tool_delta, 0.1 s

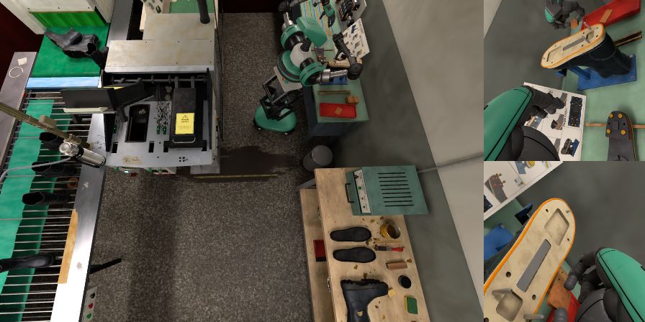R 889 1366 1317, 2 94 -33, 100 0 5, 13, tips 17 27 106, 18 66 108, 6 45 64, -10 41 58, -22 41 52. L 761 1280 1656, 17 98 11, -61 2 79, 96, tips 15 12 123, 21 -105 125, 4 -106 125, -12 -107 121, -28 -104 102. Base. Camera 2448, 1 96 27, 100 -1 0

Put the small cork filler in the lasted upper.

R523483498501500502496t500502499i501496498m500500500r500499501l500500500 L500500500t500500500i500499500m500500500 B500500500
